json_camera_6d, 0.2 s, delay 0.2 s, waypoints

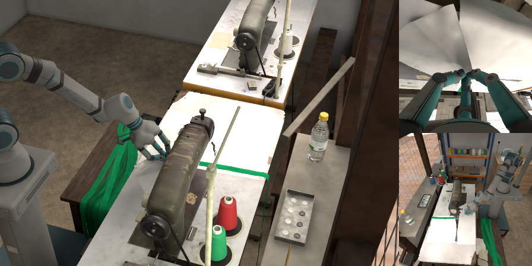R -136 87 2041, 52 65 56, 45 -76 46, 0, tips 0 -9 179, 8 7 180, -7 4 180. Camera 1454, 1 -75 -66
{"arm": {"position": [-0.136, 0.087, 2.041], "rotation": [-0.724, -0.010, 0.689, 0.453, -0.761, 0.464], "gripper": 0.000, "thumb": [0.000, -0.009, 0.179], "index": [0.008, 0.007, 0.180], "middle": [-0.007, 0.004, 0.180]}}

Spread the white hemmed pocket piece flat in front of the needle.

{"arm": {"position": [-0.122, 0.057, 2.079], "rotation": [-0.718, -0.135, 0.683, 0.458, -0.830, 0.318], "gripper": 0.000, "thumb": [0.000, 0.001, 0.174], "index": [-0.004, -0.002, 0.172], "middle": [0.006, -0.004, 0.171]}}
